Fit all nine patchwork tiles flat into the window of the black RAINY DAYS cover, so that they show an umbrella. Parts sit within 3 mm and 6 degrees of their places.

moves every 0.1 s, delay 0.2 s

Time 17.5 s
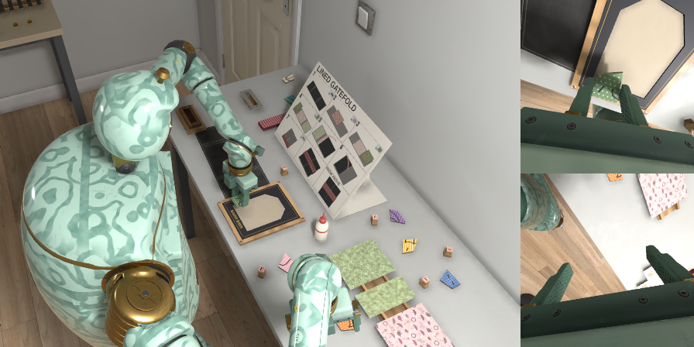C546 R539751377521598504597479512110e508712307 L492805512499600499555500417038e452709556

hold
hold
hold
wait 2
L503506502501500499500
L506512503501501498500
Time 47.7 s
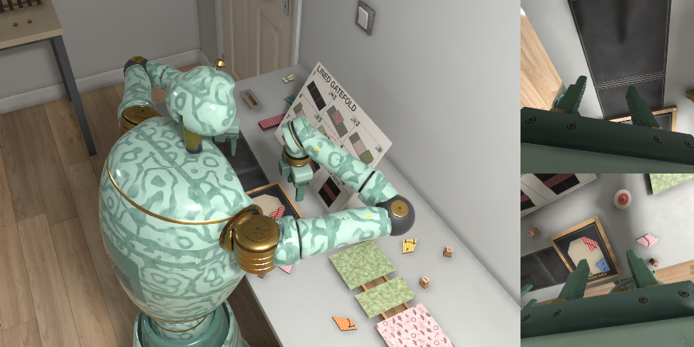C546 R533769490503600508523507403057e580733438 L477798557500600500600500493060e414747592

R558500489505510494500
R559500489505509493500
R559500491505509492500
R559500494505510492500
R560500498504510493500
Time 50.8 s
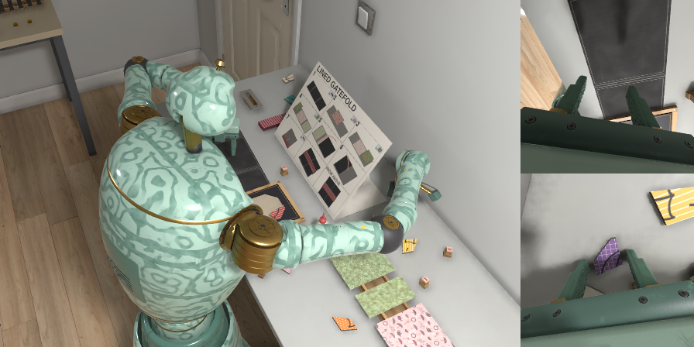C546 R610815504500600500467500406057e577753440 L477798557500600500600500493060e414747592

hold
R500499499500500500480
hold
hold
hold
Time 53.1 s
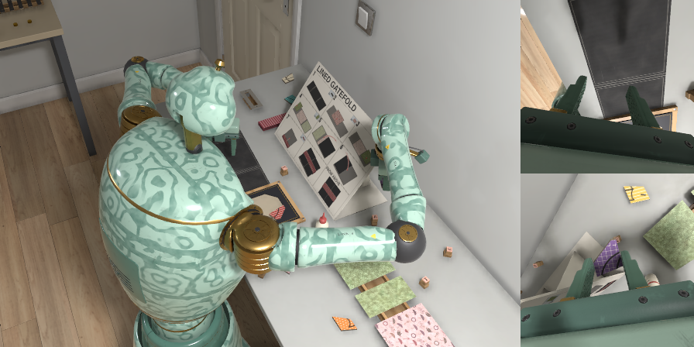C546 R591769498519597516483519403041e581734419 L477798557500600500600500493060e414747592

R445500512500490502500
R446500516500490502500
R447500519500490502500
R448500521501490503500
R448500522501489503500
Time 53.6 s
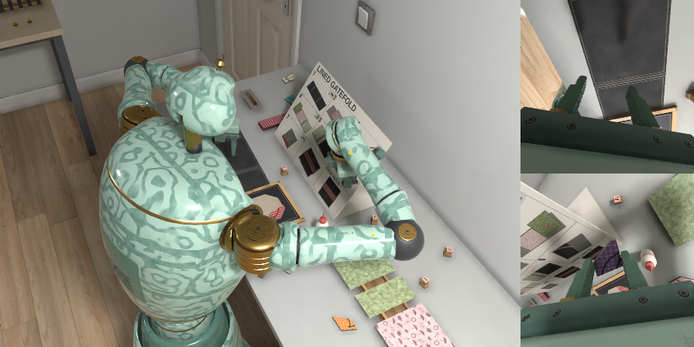C546 R563769502519595523501524403041e581735425 L477798557500600500600500493060e414747592

R449501522501490502500
R449504522501490502500
R451508521501490502500
R455518519500490503500
R459528516499490502500
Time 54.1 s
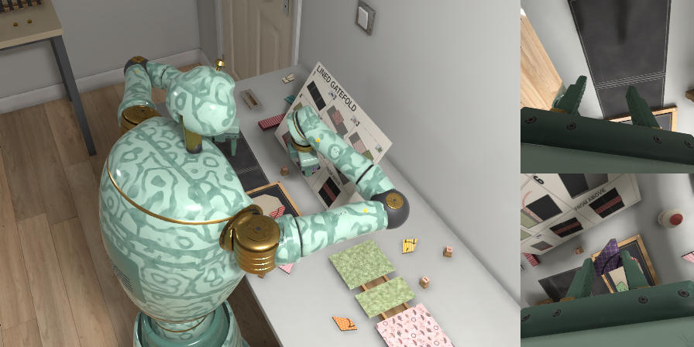C546 R536770514511596527518525405041e577735447 L477798557500600500600500493060e414747592

R466538512494490502500e483525529
R474543507489491502500
R482547503485491502500
R488547500485491501500
R493545498487492501500
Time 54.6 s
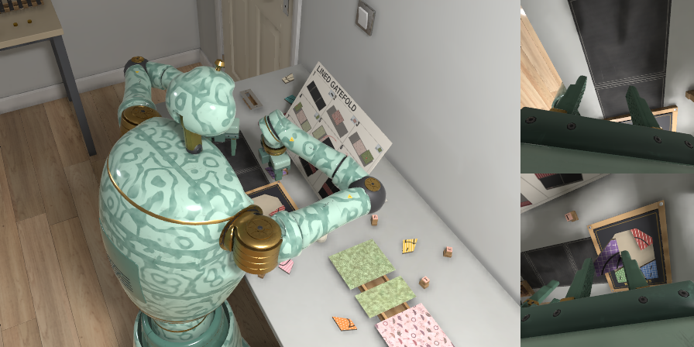C546 R517786522503598519534517408041e569745464 L477798557500600500600500493060e414747592

R496541498491493501500
R498531498495495501500
R499518499499497500500
R500508500
hold
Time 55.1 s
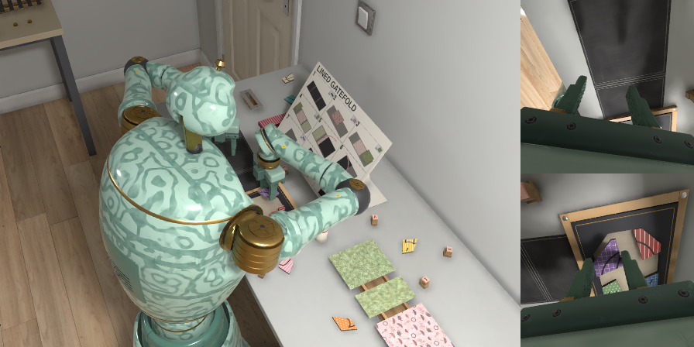C546 R513808522500600498546499411041e563754469 L477798557500600500600500493060e414747592

hold
hold
R499503499
R499507500501501500500
R499507500
R500504500
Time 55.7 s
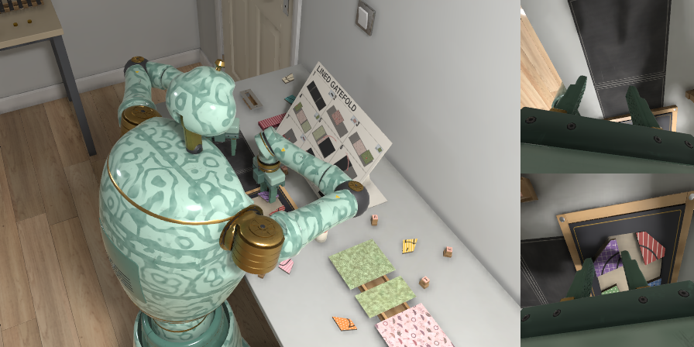C546 R513811522500600499547499412041e562756469 L477798557500600500600500493060e414747592

R500501501
R501500503
hold
R500500501
hold
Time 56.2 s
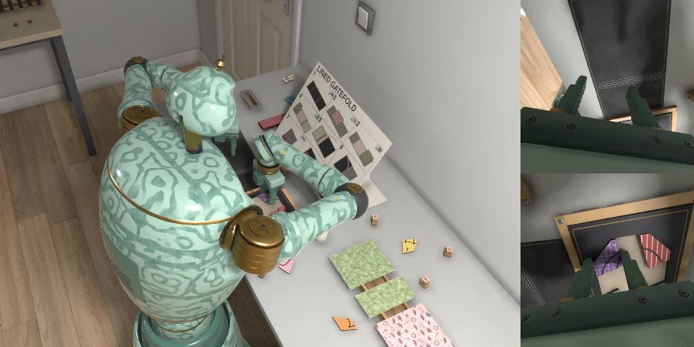C546 R513813523500600499547499412041e562757469 L477798557500600500600500493060e414747592

hold
R500500500500500499510
R500500500500500499507
hold
hold
R500497499
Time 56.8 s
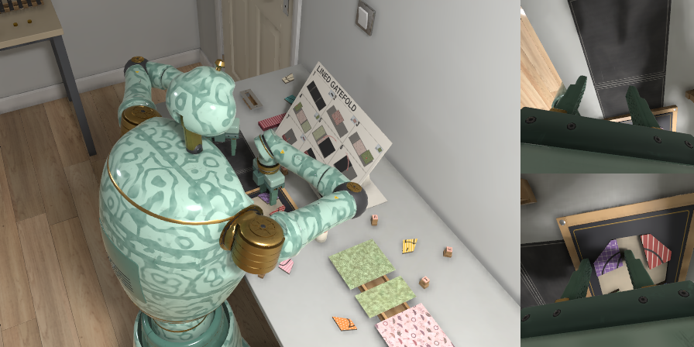C546 R513813523501600499547499412048e562757470 L477798557500600500600500493060e414747592

R500488499501499500500
R502477499502497500504
R508465495505494500500
R516460491509491499500
R526465485512490497500
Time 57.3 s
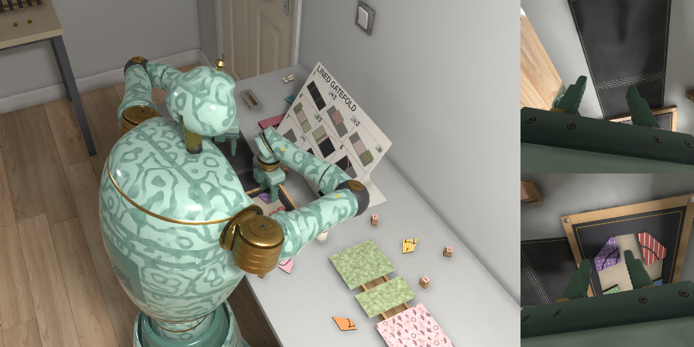C546 R514808523501600501549500413052e563754469 L477798557500600500600500493060e414747592

R533475480513490495500e527488457
R539484476511490494500
R542491473507490493500
R544495471502490493500
R543499469497490494500
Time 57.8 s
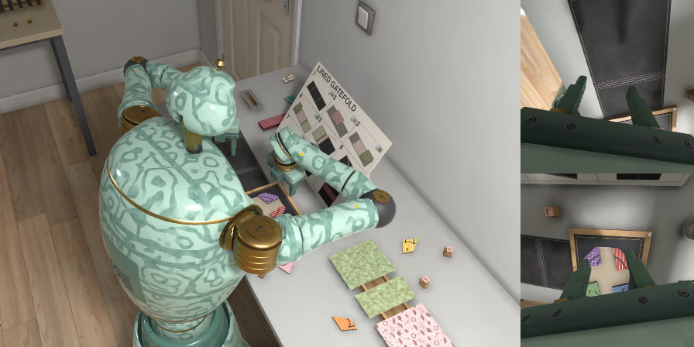C546 R528793514506598521564513424052e575745451 L477798557500600500600500493060e414747592

R543500469495490494500
R543500469495490494500
R544500469496490495500
R544500470496490495500
R546499472496491493500
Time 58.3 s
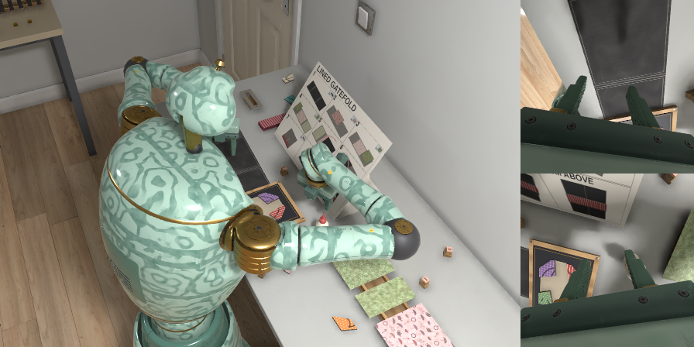C546 R551791498513597521578503437052e581739424 L477798557500600500600500493060e414747592

R547499474497491492500
R548500477497490492500
R549500480497490493500
R551500484497491494500
R552500489496492496500
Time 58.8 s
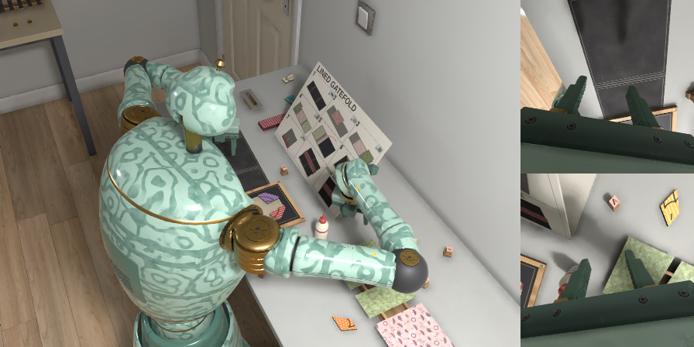C546 R576791483521596518588490453052e579736402 L477798557500600500600500493060e414747592

R552502495494494501500
R548506499492498507500
R542517501491500512500
R534527501491500514500
R522536501493500512500
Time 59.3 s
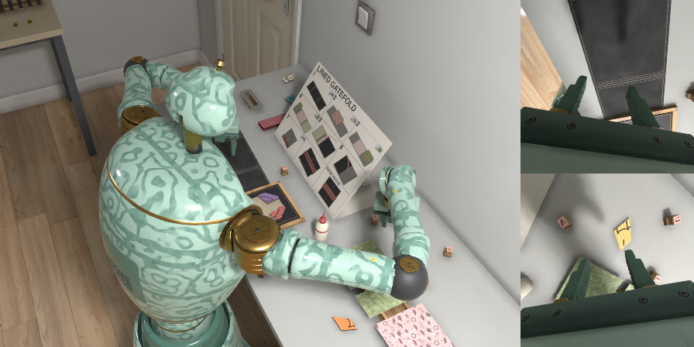C546 R603793477519598511593486465052e579735400 L477798557500600500600500493060e414747592

R511537500496501508500
R504530500498501504500
R500519501499500501500
R499508501
R499502500
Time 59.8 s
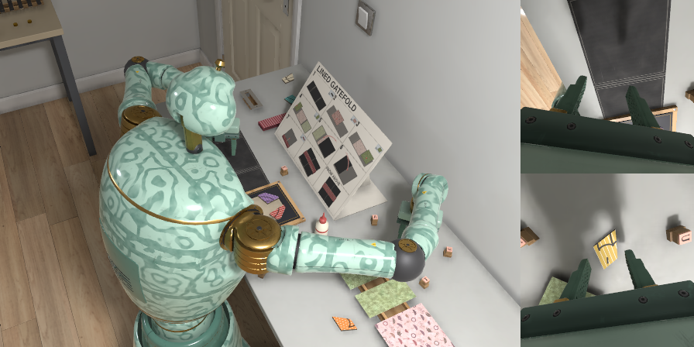C546 R614809477500600500594500466052e581741414 L477798557500600500600500493060e414747592

hold
hold
R500505500
R500510500
R500509500
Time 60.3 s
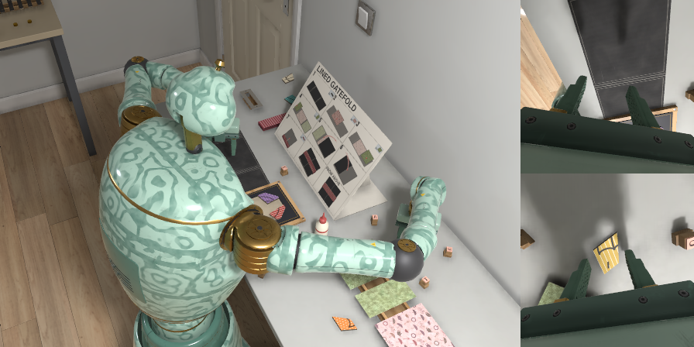C546 R614812477500600500594500466052e581742415 L477798557500600500600500493060e414747592

R500505500
hold
hold
R499499500500500500480
hold
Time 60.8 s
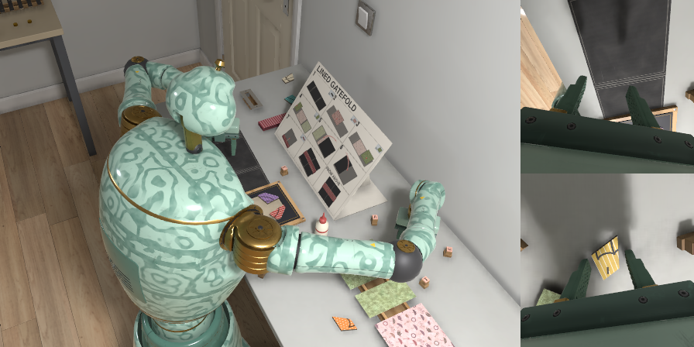C546 R614815477500600500594500466052e581744415 L477798557500600500600500493060e414747592

hold
hold
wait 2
R500487500501500500500
R498474501502500498500
R492461504505501493500
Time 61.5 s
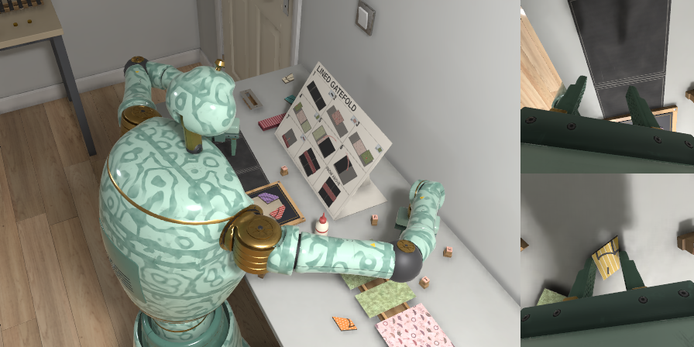C546 R614815477500600500594500466036e581744415 L477798557500600500600500493060e414747592

R483456508508502489500
R472460512510502487500
R462469516510502487500
R454481518508502490500
R448490518506501495500
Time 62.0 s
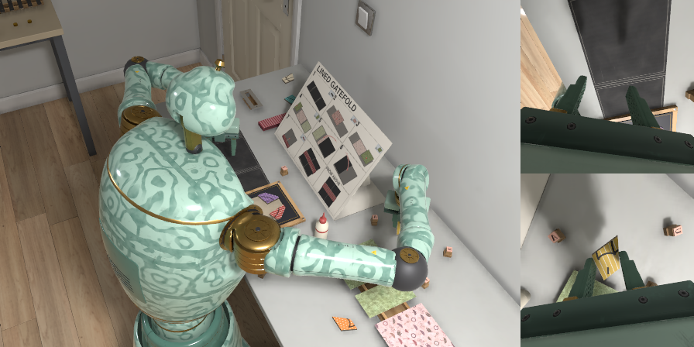C546 R605795482518598512592488463036e580737405 L477798557500600500600500493060e414747592

R445496518504501500500e503497513
R445499518503501503500
R444500518502501505500
R444500517502501506500
R444500517501501506500
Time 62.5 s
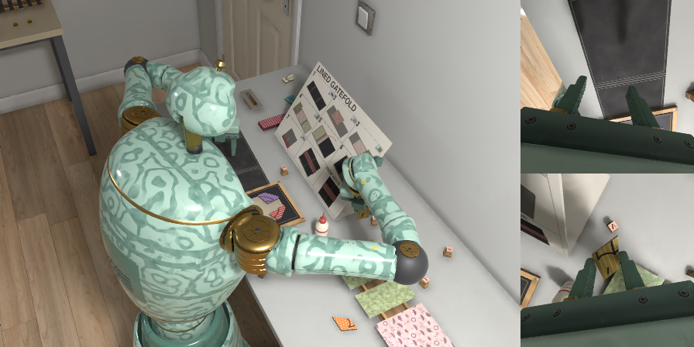C546 R578791492523595521590487459036e580736408 L477798557500600500600500493060e414747592

R444500517500501507500
R444500517500501507500
R444500517500501507500
R444500518500501507500
R444500517500501507500
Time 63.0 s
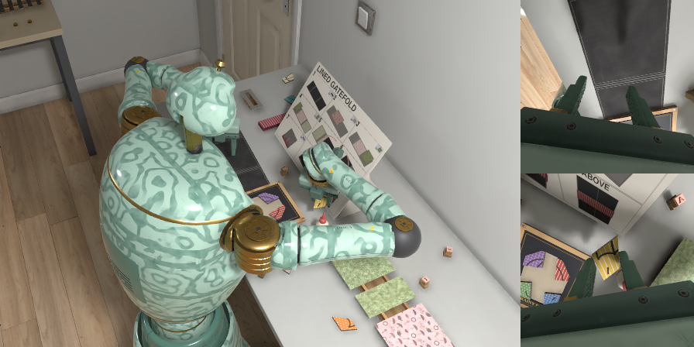C546 R548791502513597522590498457036e581738427 L477798557500600500600500493060e414747592

R444500517502500506500
R446502517503500506500
R450506516503501504500
R457510514503501502500
R474512509502501501500
